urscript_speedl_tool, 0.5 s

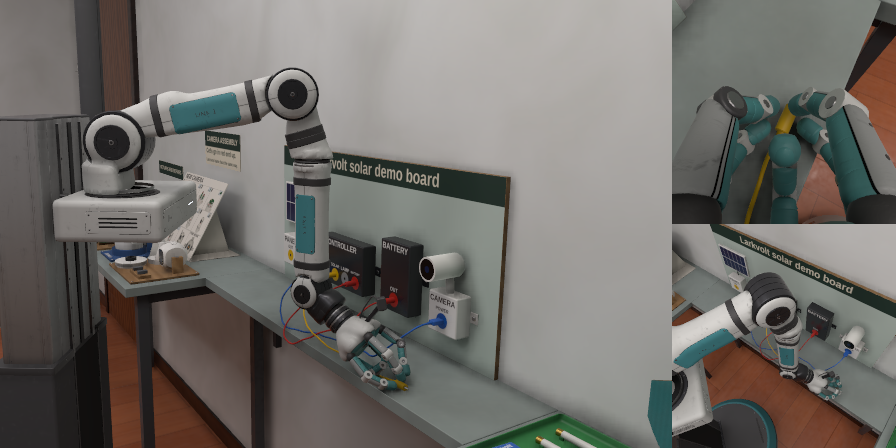R 127 547 1215, 69 59 -42, -71 65 -26, 25, tips 0 -20 146, 19 -6 147, 12 16 147, 13 -17 93, -20 -7 146. Base. Camera 567, 0 19 98, 100 -1 0

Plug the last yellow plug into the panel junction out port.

speedl(in_tool([-0.003, 0.005, 0.009, 0.00, 0.00, 0.00]), a=5)
rq_move(214)
set_thumb([0.000, 0.000, 0.000])
set_index([0.000, 0.000, 0.000])
set_middle([-0.006, 0.006, -0.001])
set_ring([0.000, 0.000, 0.000])
set_little([0.001, 0.006, 0.004])
set_base([0.000, 0.000, 0.000])
